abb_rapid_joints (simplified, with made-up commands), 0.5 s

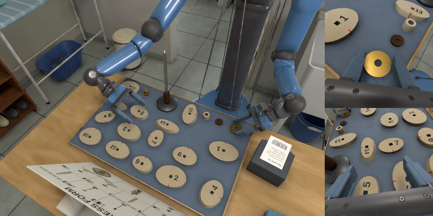R joints 21 46 39 54 -105 74, 640 -242 85, 0 84 -54, 100 0 0, 94. L joints 15 -5 107 50 -86 109, 481 150 27, 40 -68 -62, -86 -50 0, 53. Torso joints 653. Base. Camera 1074 161 821, -53 -33 -78, -48 88 -5
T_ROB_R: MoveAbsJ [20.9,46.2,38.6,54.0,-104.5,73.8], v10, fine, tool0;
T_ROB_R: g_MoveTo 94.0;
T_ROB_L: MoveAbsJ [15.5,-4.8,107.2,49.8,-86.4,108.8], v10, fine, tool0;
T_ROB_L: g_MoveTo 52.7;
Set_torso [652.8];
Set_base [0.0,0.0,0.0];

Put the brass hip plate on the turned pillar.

T_ROB_R: MoveAbsJ [20.9,46.3,38.3,54.0,-104.5,73.7], v10, fine, tool0;
T_ROB_L: MoveAbsJ [12.8,-2.9,113.0,49.4,-90.6,114.9], v100, fine, tool0;
T_ROB_L: g_MoveTo 46.8;
Set_base [0.1,0.1,0.0];
